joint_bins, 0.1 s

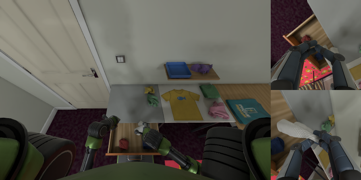R joints -57 -36 141 -2 -92 67, 282 -74 1010, 74 1 -67, 65 -25 72, 0, tips 0 1 143, 12 2 146, -12 -2 144. L joints -11 -40 145 19 -64 148, 282 152 1010, 10 0 -99, 77 -64 8, 0, tips 0 6 143, 12 -5 146, -12 -5 146. Torso joints 743. Base. Head 0 55. Camera 102 0 1738, 57 0 -82, 0 -100 0

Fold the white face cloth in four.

128 128 128 128 128 128 0 128 128 128 128 128 128 128 128 128 128 128 128 128 128 128 0 128 124 125 128 131 126 128 131 126 128 128 128 128 128 128
